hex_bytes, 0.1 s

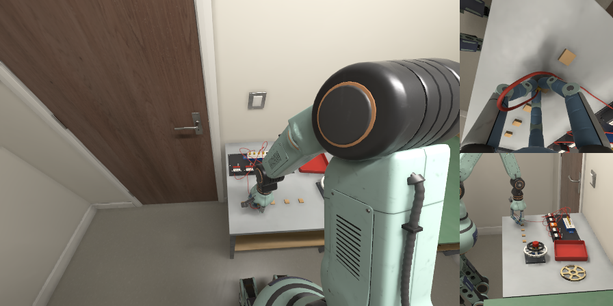R 129 664 291, 0 100 0, -5 0 100, 6, tips 0 -7 146, 11 6 146, -11 6 146. Base. Camera 688, 0 74 68, 100 0 0

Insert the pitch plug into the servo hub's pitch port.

8098377F5800800800F3680079480F89B83484A76282C836800800800
